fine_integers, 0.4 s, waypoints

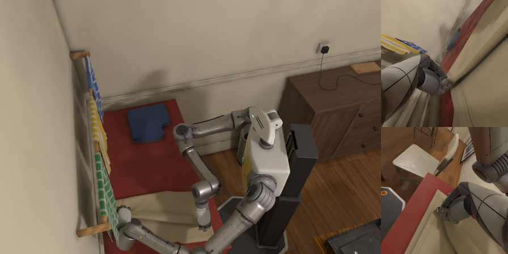R 324 246 850, 5 -23 -97, -20 95 -24, 0, tips 18 48 132, 23 64 136, 7 62 135, -11 56 132. L 758 233 841, 46 -37 -81, -1 91 -42, 0, tips 18 -49 132, 23 -66 137, 6 -61 135, -11 -55 131. Base. Camera 357 941 2328, 4 -67 -74, -100 -7 0
32404,24576,84958,-3278,30819,-3681,0,1821,4751,13220,2264,6399,13601,696,6158,13501,-1085,5567,13158,75779,23256,84108,-1485,26140,-5732,0,1838,-4851,13218,2320,-6552,13672,632,-6092,13544,-1117,-5485,13142,0,0,0

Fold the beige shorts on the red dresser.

32074,25502,84188,-3265,30760,-3790,0,2227,7864,11483,2126,3893,12477,628,5000,12941,-1086,5550,13151,75719,23556,83838,-1448,26138,-5893,0,2225,-7985,11438,2115,-3802,12458,587,-5006,12990,-1119,-5526,13144,13,15,-1
